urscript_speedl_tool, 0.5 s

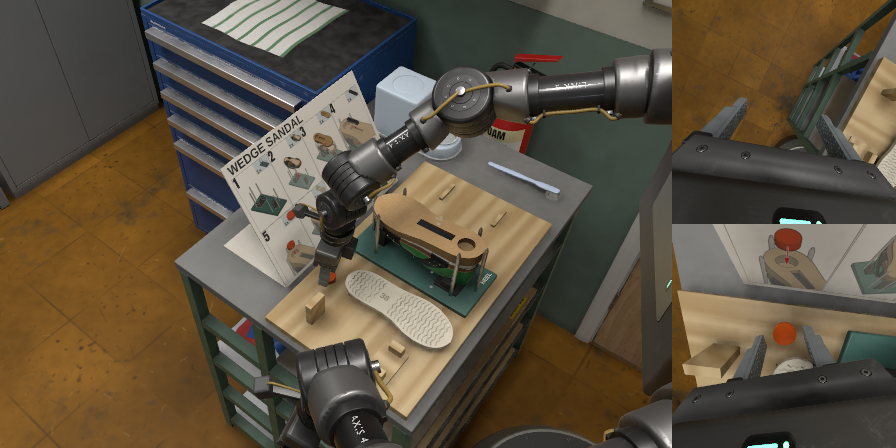R -20 1047 811, -13 99 4, 32 0 95, 52. L -72 929 410, -36 92 16, 40 0 92, 98. Base. Camera 1096, 0 74 67, 100 0 0

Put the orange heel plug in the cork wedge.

speedl(in_tool([-0.002, 0.000, 0.018, 0.00, 0.00, 0.00]), a=5) # right
rq_move(135) # right
speedl(in_tool([0.000, 0.000, 0.000, 0.00, 0.00, 0.00]), a=5) # left
rq_move(28) # left
set_base([0.000, 0.000, 0.000])
